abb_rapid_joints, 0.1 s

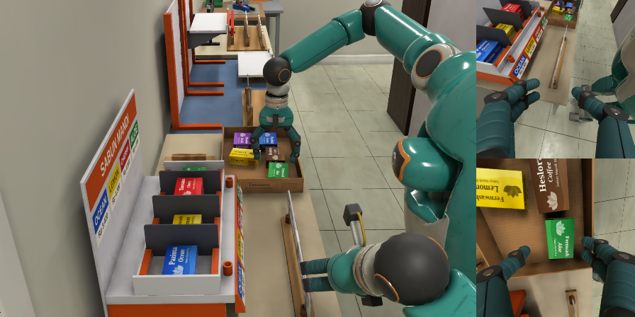R joints 46 101 -52 113 93 -68 -146, 358 -449 78, -1 0 -100, -99 11 1, 80, tips 0 -49 146, 12 48 147, -12 47 147. L joints 19 63 5 137 -78 74 -117, 319 166 203, 13 -74 -66, -98 -17 1, 49, tips 0 34 146, 12 -33 147, -12 -33 147. Torso joints 470. Base. Camera 462 712 683, 0 -88 -47, -100 1 -1
T_ROB_R: MoveAbsJ [46.2,100.5,-52.4,113.1,93.5,-68.2,-146.1], vmax, fine, tool0;
T_ROB_R: g_MoveTo 79.6;
T_ROB_R: Set_thumb [0.0,-49.1,145.8];
T_ROB_R: Set_index [11.5,47.7,146.6];
T_ROB_R: Set_middle [-11.5,47.5,146.7];
T_ROB_L: MoveAbsJ [18.9,63.3,5.2,137.2,-77.8,74.3,-117.0], vmax, fine, tool0;
T_ROB_L: g_MoveTo 49.5;
T_ROB_L: Set_thumb [0.0,34.0,145.7];
T_ROB_L: Set_index [11.5,-32.6,146.8];
T_ROB_L: Set_middle [-11.5,-32.6,146.8];
Set_torso [469.6];
Set_base [0.0,0.0,0.0];

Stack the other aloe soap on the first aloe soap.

T_ROB_R: MoveAbsJ [45.6,98.5,-52.9,111.8,92.1,-67.7,-146.4], vmax, fine, tool0;
T_ROB_R: g_MoveTo 92.2;
T_ROB_R: Set_thumb [0.0,-55.5,145.7];
T_ROB_R: Set_index [11.5,54.2,146.5];
T_ROB_R: Set_middle [-11.5,54.0,146.5];
T_ROB_L: g_MoveTo 49.8;
T_ROB_L: Set_thumb [0.0,34.5,146.0];
T_ROB_L: Set_index [11.5,-33.5,146.8];
T_ROB_L: Set_middle [-11.5,-33.5,146.8];
Set_base [-0.2,-0.2,0.0];
